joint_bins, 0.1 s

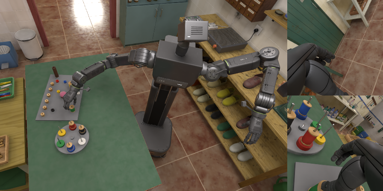R joints -37 39 51 103 58 -52 -7, 323 -608 96, 17 -6 -98, 92 -36 18, 42, tips 13 12 105, 20 66 105, 5 67 105, -8 34 55, -18 33 50. L joints 32 122 -31 126 101 -43 23, 392 410 333, 0 0 -100, -100 0 0, 81, tips 13 10 103, 18 -89 104, 3 -90 105, -11 -90 102, -24 -88 86. Torso joints 816. Base. Camera 920 -145 1156, -61 -1 -79, -18 98 12

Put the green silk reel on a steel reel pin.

127 127 129 127 130 129 124 134 128 128 128 128 128 128 128 128 128 128 128 128 128 128 128 128 128 128 128 128 128 128 255 128 128 128 128 128 128 128 128 128 128 128 128 128 128 128 128 128 128 128
